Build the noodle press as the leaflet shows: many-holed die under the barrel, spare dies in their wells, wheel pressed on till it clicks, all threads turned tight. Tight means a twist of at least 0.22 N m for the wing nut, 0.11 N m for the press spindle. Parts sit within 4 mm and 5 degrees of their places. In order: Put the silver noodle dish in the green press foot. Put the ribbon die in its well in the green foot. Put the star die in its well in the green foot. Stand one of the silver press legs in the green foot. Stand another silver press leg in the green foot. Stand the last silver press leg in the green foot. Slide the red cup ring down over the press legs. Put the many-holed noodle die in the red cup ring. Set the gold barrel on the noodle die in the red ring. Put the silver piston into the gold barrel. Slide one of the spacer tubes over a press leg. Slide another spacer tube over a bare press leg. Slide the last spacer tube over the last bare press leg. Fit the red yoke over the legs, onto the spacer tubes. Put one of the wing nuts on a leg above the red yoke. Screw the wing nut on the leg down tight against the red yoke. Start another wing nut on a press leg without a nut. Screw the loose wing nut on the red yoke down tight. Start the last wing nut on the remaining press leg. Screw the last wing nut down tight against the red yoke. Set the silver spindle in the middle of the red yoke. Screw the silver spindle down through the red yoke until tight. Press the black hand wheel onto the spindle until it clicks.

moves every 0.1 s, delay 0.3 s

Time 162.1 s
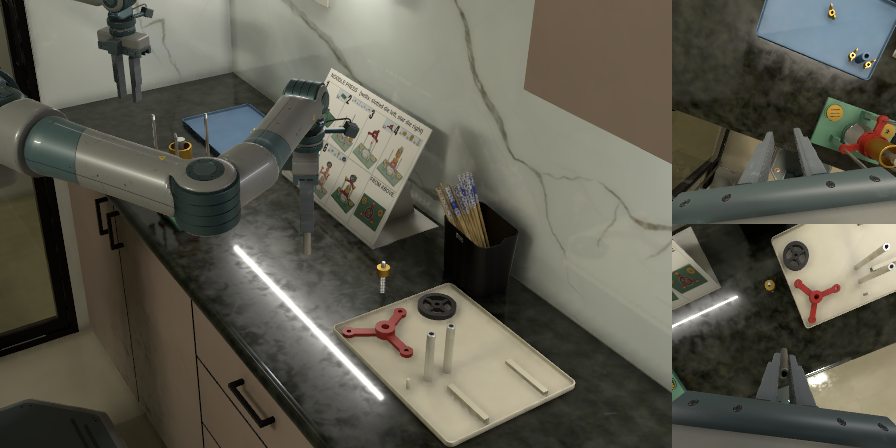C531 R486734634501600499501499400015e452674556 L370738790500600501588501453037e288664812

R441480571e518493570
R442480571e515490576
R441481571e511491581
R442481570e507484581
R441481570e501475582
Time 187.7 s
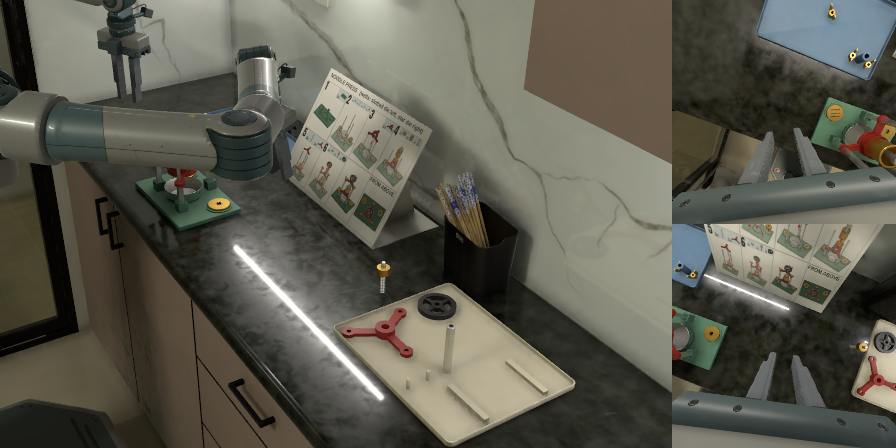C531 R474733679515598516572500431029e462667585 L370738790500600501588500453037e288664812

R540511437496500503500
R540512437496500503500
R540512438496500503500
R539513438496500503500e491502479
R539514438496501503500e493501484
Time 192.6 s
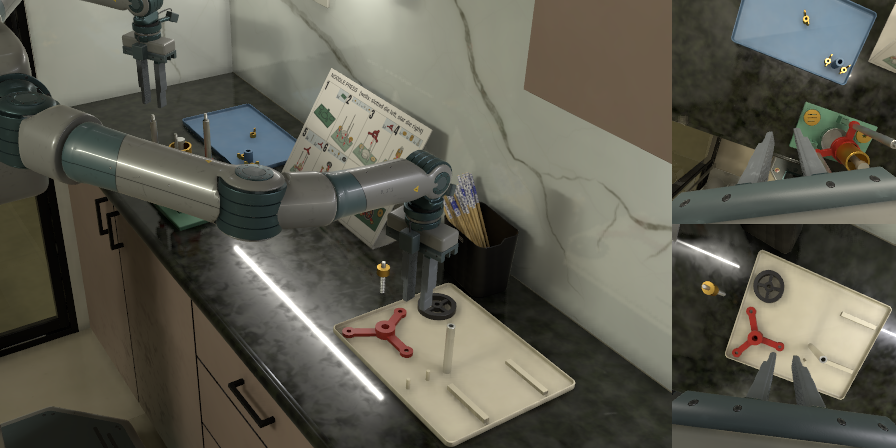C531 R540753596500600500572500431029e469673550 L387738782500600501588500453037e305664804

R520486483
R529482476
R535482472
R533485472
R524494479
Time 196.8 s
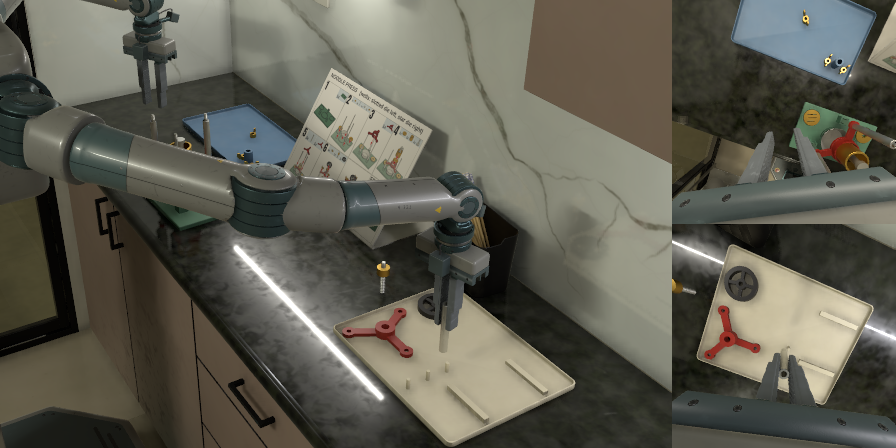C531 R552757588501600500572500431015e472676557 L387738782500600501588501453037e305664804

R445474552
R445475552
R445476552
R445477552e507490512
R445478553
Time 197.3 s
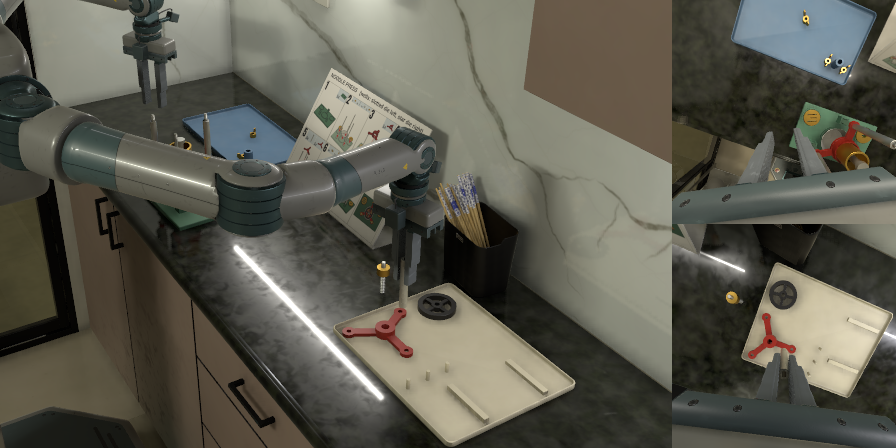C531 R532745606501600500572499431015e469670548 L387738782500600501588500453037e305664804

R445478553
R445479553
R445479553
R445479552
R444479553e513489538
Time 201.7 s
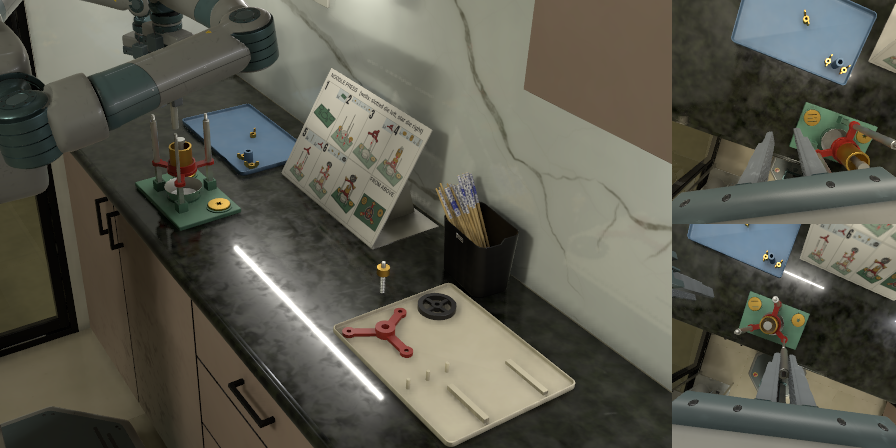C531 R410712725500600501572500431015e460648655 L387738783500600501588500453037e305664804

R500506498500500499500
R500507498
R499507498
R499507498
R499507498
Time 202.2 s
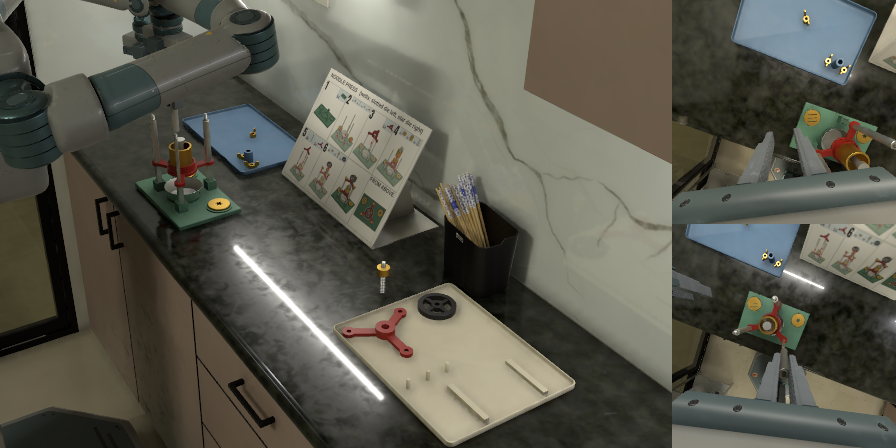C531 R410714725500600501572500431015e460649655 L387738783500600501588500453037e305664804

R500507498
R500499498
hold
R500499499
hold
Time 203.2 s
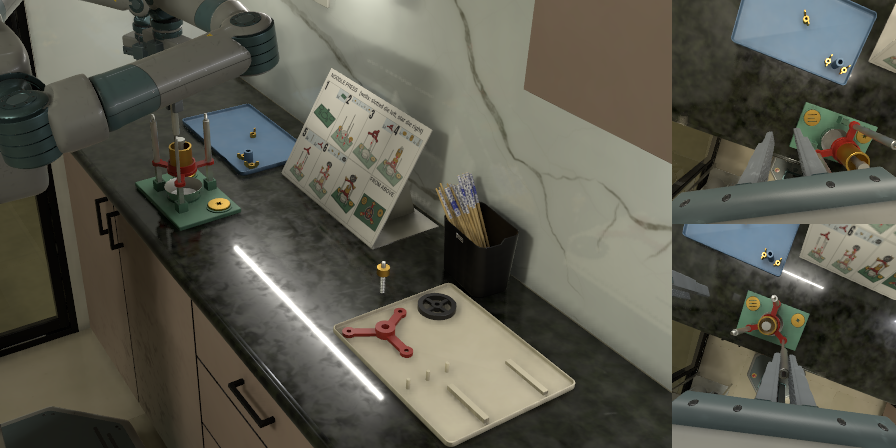C531 R410715725501600500572500431015e460650656 L387739783500600500588500453037e305664804

R499491498
hold
R500495498
hold
hold
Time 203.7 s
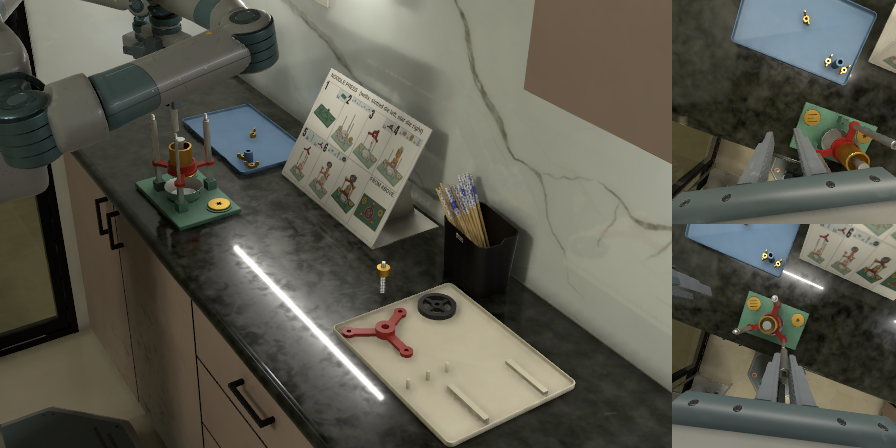C531 R410713724501600500572500431015e460649656 L387738783500600500588500453037e305664804

hold
R499499499
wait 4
R500501499
R499504499500500501500
R499506499
R499507499
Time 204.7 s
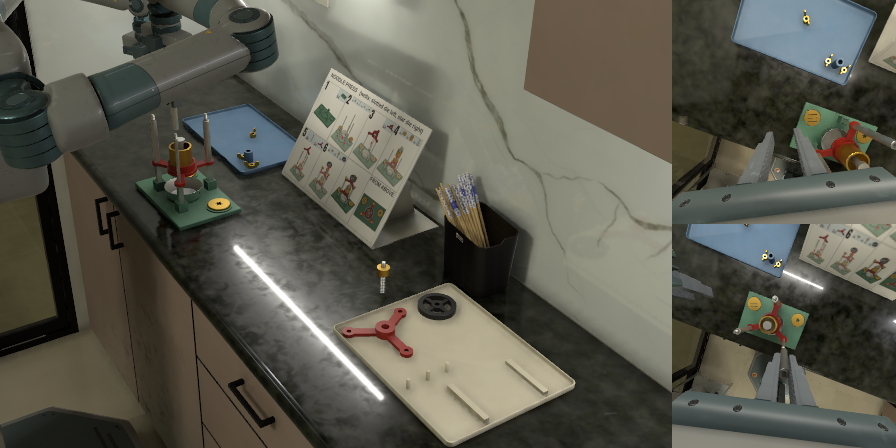C531 R410712725501600500572500431015e460648656 L387738783500600500588500453037e305664804

R499507499
R499507499
R499507498
R499506498
R500506498
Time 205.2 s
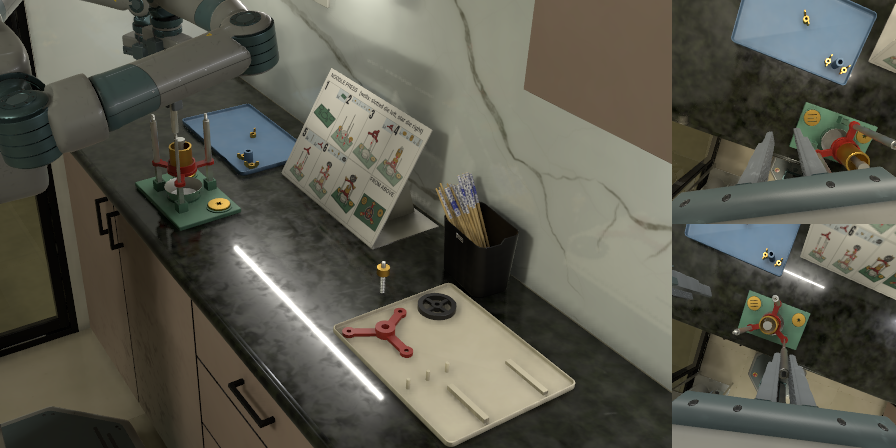C531 R410715725500600500572500431015e460650656 L387739783500600500588500453037e305664804

R500505499
hold
hold
hold
R499505498
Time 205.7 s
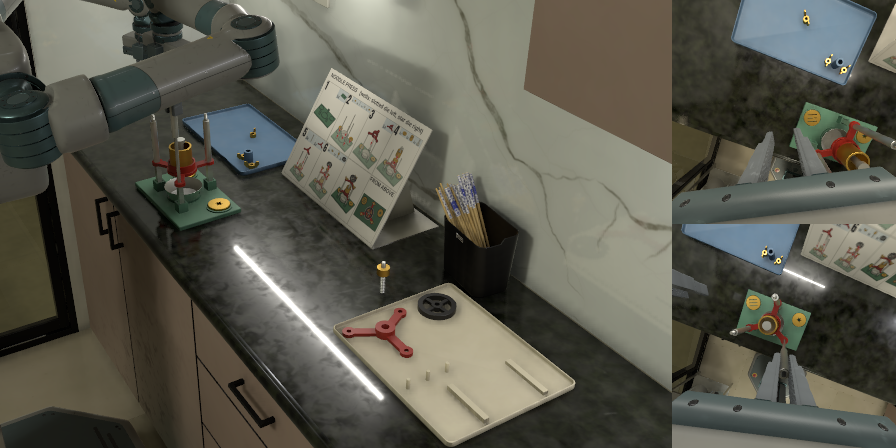C531 R410718725500600500572500431015e460652656 L387738783500600500588500453037e305664804

R499511498
R499523498
R500531498
R500539498
R500541499501500499500
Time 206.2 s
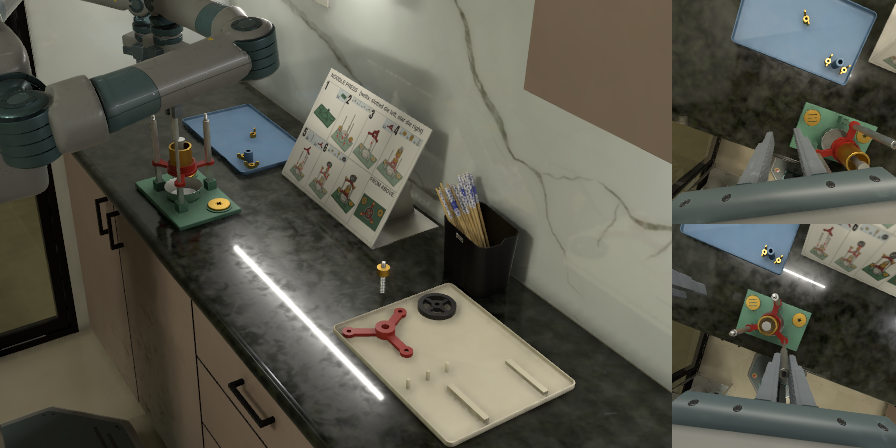C531 R410720725500600500572500431015e460653656 L387738783500600501588500453037e305664804

R499542499
R499541498e499524503
R499535498
R499528498
R500519499
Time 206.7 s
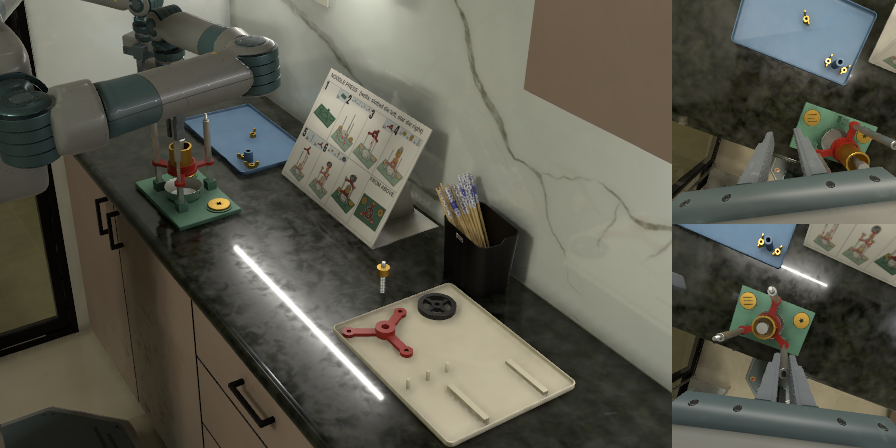C531 R410735725500600501572500431015e461663657 L387739783500600500588500453037e305664804

R499512499
R500507499
hold
hold
hold
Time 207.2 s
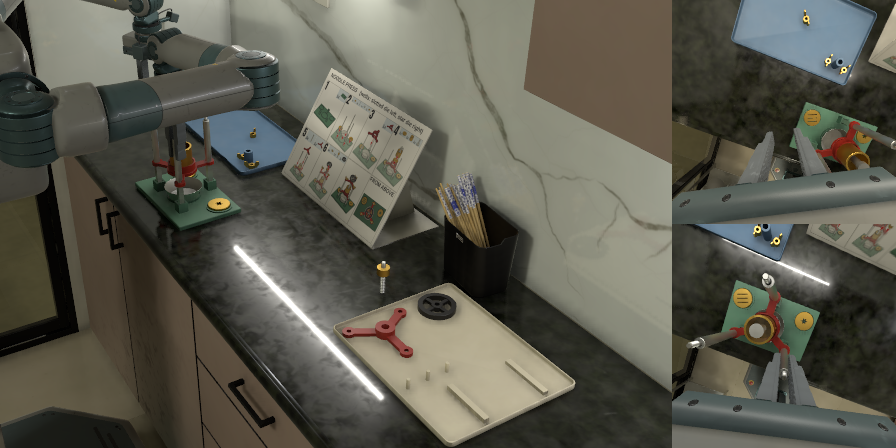C531 R410746725501600501572500431014e461669657 L387739783500600501588500453037e305663804

R500500498500500500515
hold
hold
R499499499
R499495499
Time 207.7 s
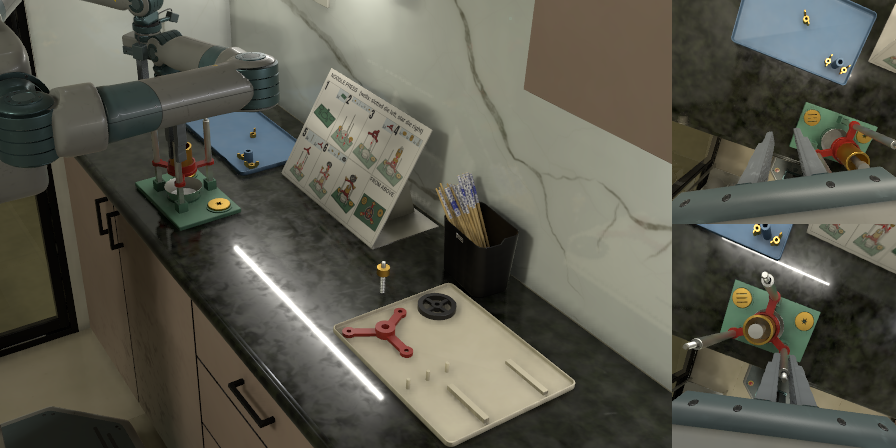C531 R410747725501600501572500431028e461670657 L387738783500600501588500453037e305663804

R499489499
R500476499
R500460498
R500450498
R500448497
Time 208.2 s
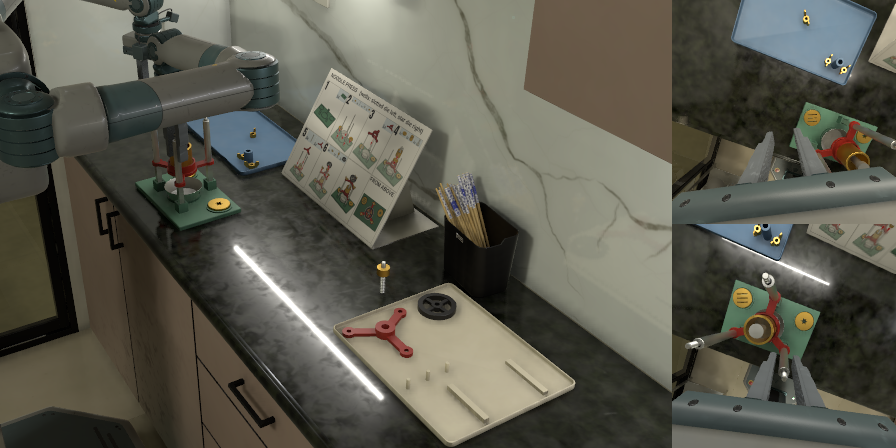C531 R410745725501600501572500431029e460669657 L387738783500600500588500453037e305663804

R506455491
R516465481e512477478
R530475469
R541483457
R549490449
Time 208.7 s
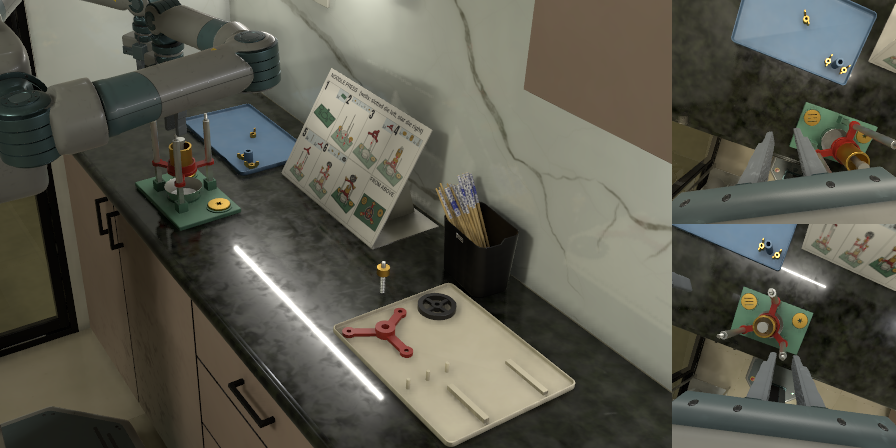C531 R411727724501600501572500431029e461659656 L387738783500600500588500453037e305663804

R552494445
R553497444
R553499445
R553500445
R553501445e514504429
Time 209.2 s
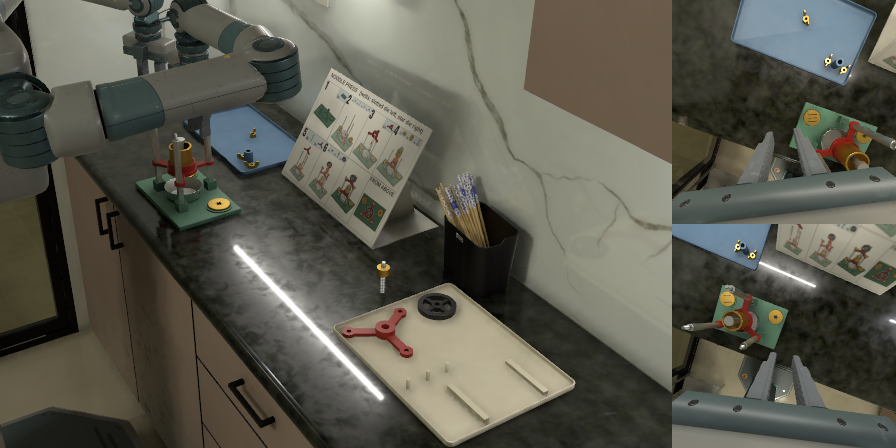C531 R428722707500600501572501431029e471655636 L387738783500600500588500452037e305663804

R554502444e510504428
R554502443e506505429
R554503444e502505432
R553503444
R553504444
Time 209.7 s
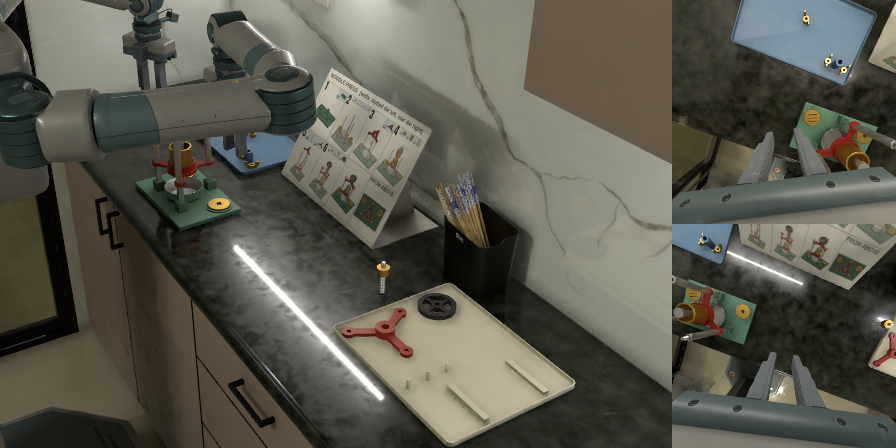C531 R450722685500600501572501431029e479657607 L387739783500600500588500453037e305663804

R553504444
R553505444
R554505445
R554505445
R554506445e487506456
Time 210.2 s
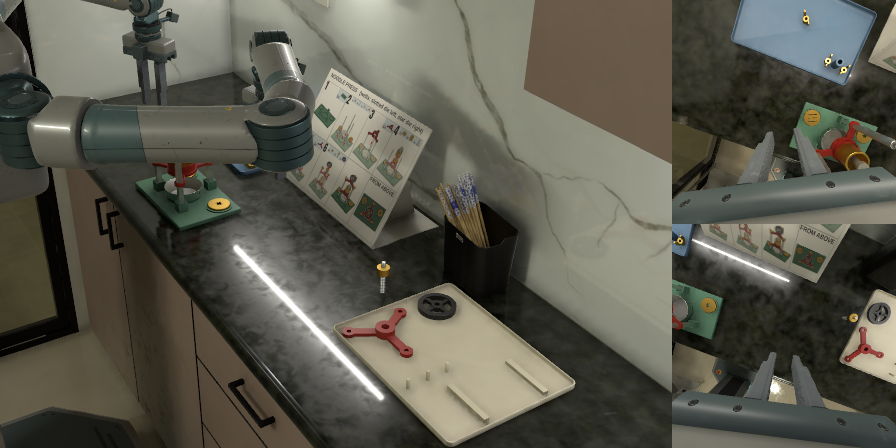C531 R472724663500600501572501431029e478660580 L387738783500600500588500453037e305664804

R553507445e487505461
R553507445e487503465
R553507445
R553508445
R553509445
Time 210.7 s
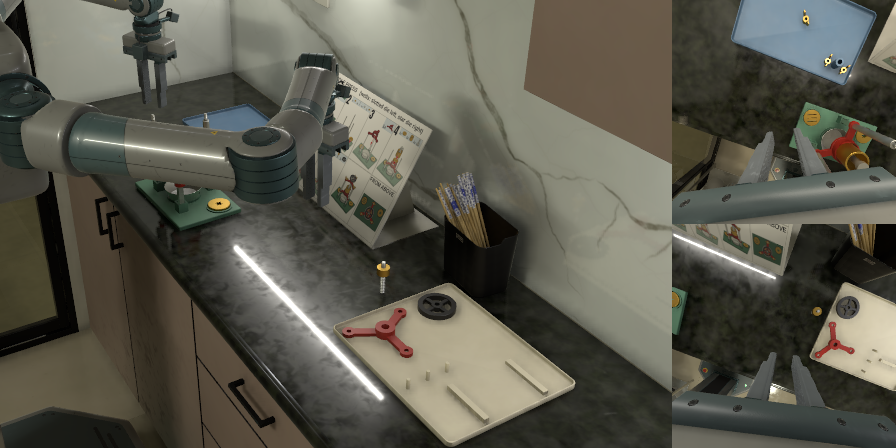C531 R494727641500600501572501431029e473663559 L387738782500600501588500453037e305664804

R553509445
R552509446
R552511446e497503495
R551512448e500503499
R549513450e502503504
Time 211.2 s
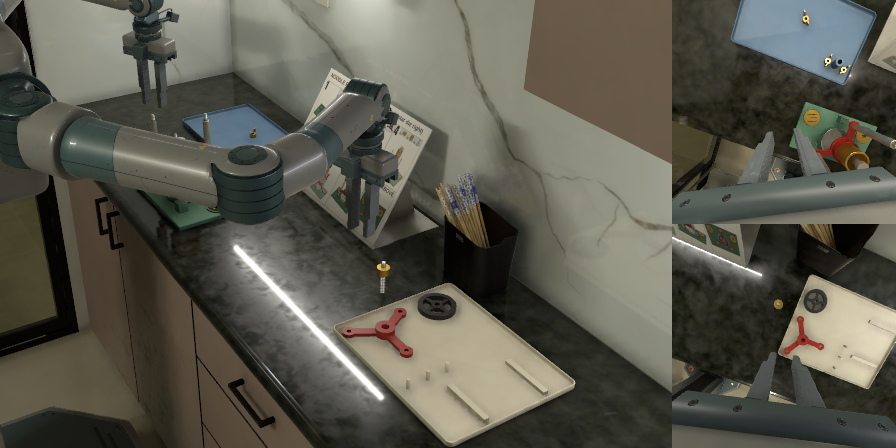C531 R516730619500600501572501431029e469665548 L387738782500600501588500453037e305663804

R542513457
R532513466499500499500
R522510477
R513507487
R507504493
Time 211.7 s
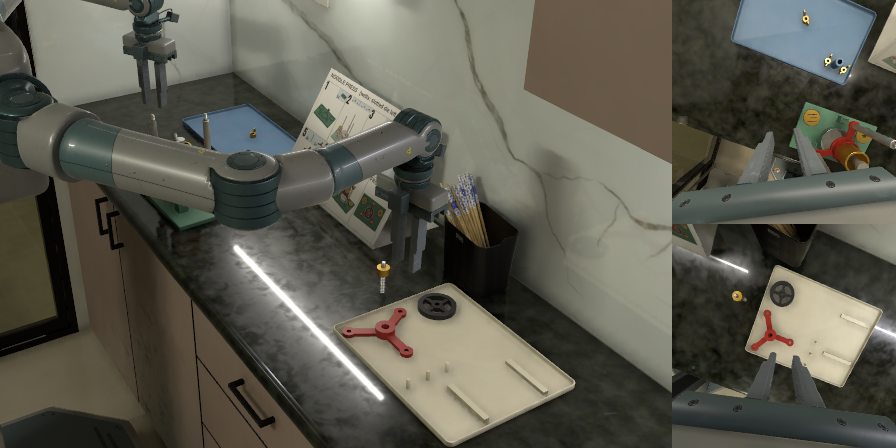C531 R536736599499600501572501431029e468666547 L387738782500600501588500453037e305664804

R504502497
R501501498
hold
hold
R499499500
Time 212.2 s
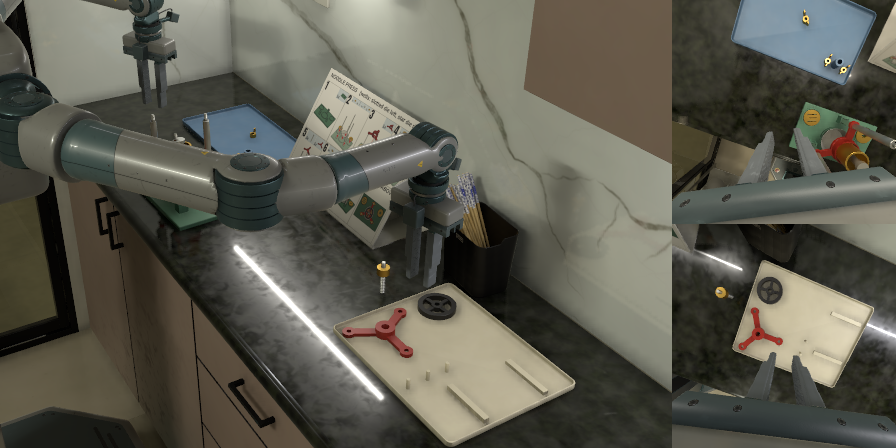C531 R541739594500600500572500431029e469668548 L387738782500600501588500453037e305664804

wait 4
R498498501
hold
hold
hold
B500501500
B500509500
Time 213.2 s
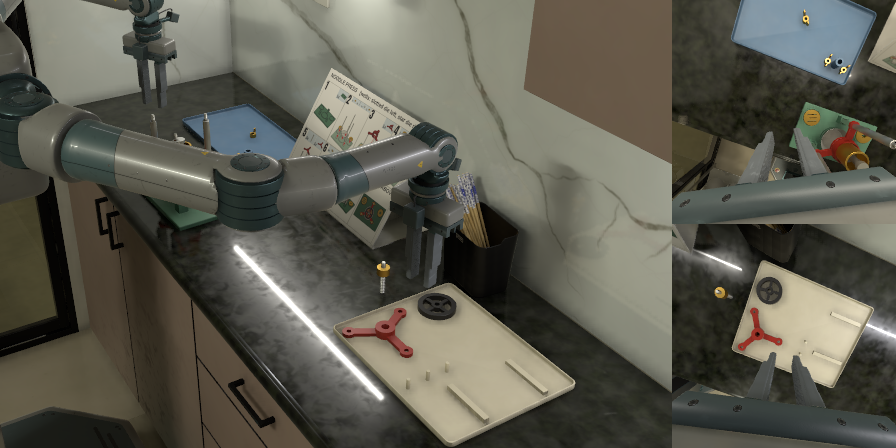C531 R541739595500600500572500431029e469668548 L387738782500600501588500453037e305664804

B500524500
B501540501
B501550501
R496495506 B501553501
B500549501
B500538501
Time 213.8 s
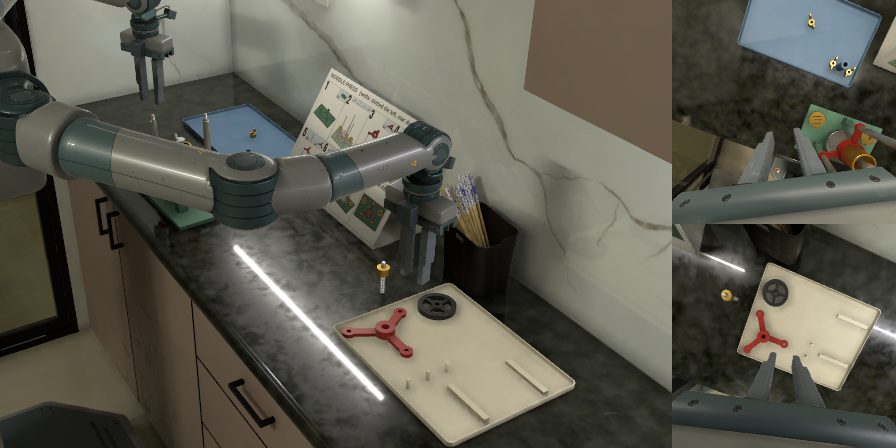C531 R537740601499600501572501431029e464668556 L383738789499600501588501452037e300664812

B500521501
hold
hold
hold
hold
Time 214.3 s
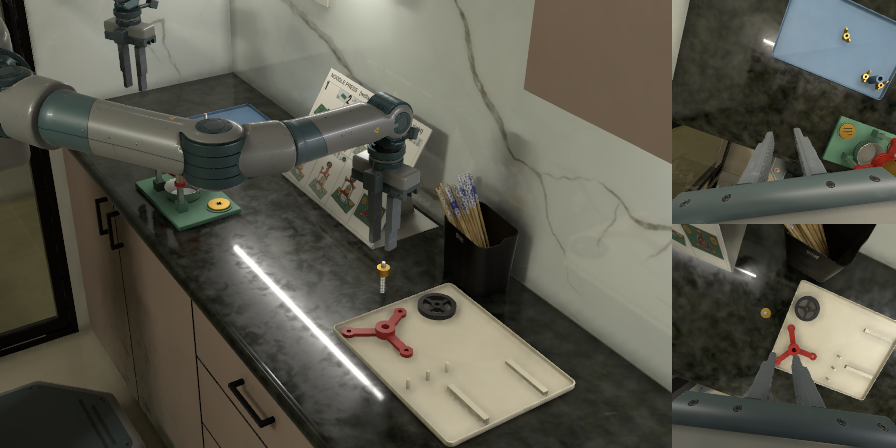C531 R524738623500600500572499431029e453668575 L369739810500600500588500453037e288664830

hold
hold
hold
hold
hold
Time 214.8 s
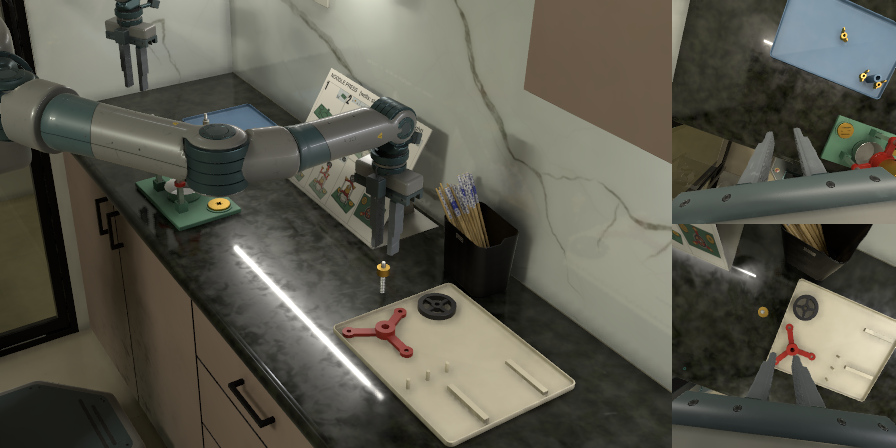C531 R525739621500600500572500431029e453668575 L370738808500600501588501453037e288664830

R499501500 L499501499
R498506500e502508503 L498507500e502508500
R498514501e502517503 L498516500e502517500
R499524500e502527503 L499525500e502526500
R499531500e502532503 L499531500e503532500
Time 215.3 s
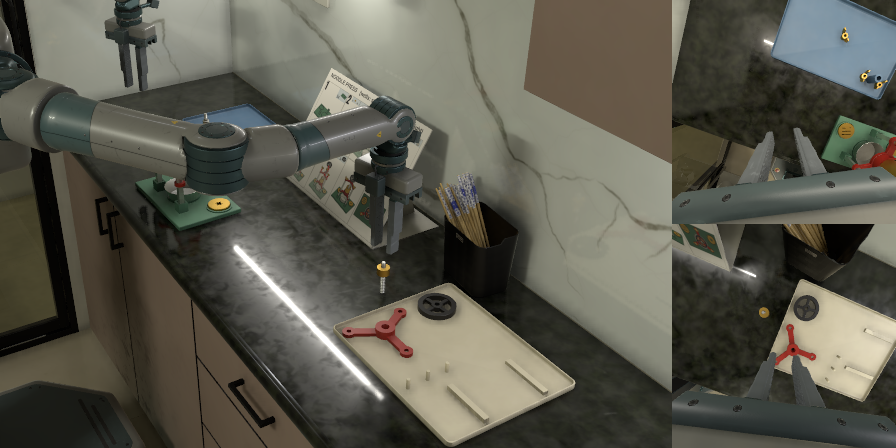C531 R525739622500600500572500431029e453668575 L370738809500600501588501453037e288664830

R499537499e502535504 L499537500e503535500
R499535500e501534503 L499536500e503534500
R499533500e501533503 L499533500e502533500
R499530500e501532503 L499531500e502531500
R499529500e501531503 L499529500e502531500
